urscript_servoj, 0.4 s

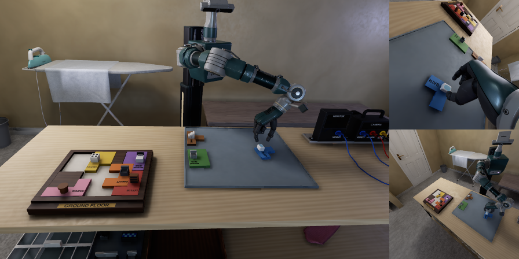R joints 98 16 -116 63 95 -107 158, 601 -150 72, 0 1 -100, -45 -90 -1, 20, tips 15 23 125, 15 71 126, 6 44 74, -10 40 66, -21 39 60. Torso joints 621. Base. Camera 1083 -900 531, -70 56 -45, 61 79 4
servoj([1.7103, 0.2813, -2.0251, 1.0950, 1.6631, -1.8689, 2.7659])
rq_move(202)
set_thumb([0.015, 0.023, 0.125])
set_index([0.015, 0.071, 0.126])
set_middle([0.006, 0.044, 0.074])
set_ring([-0.010, 0.040, 0.066])
set_little([-0.021, 0.039, 0.060])
set_torso([0.621])
set_base([0.000, 0.000, 0.0000])

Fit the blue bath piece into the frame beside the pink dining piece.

servoj([1.6596, 0.2759, -2.0287, 1.0857, 1.6385, -1.8324, 2.7790])
rq_move(215)
set_thumb([0.015, 0.027, 0.125])
set_index([0.015, 0.067, 0.126])
set_base([0.000, 0.000, 0.0002])
